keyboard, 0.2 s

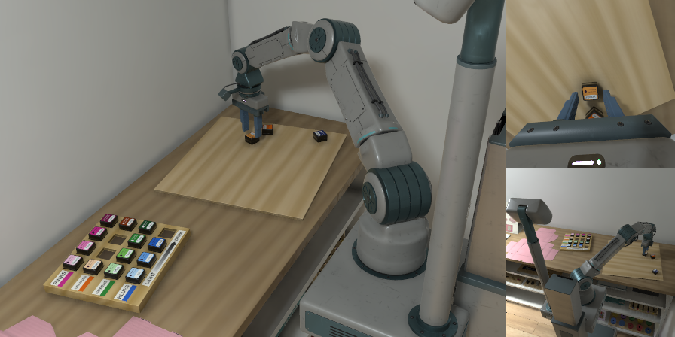R -46 830 1513, 0 100 0, -66 0 75, 46. Base. Camera 877, -3 54 84, 100 5 0

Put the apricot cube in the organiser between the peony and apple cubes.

> f10
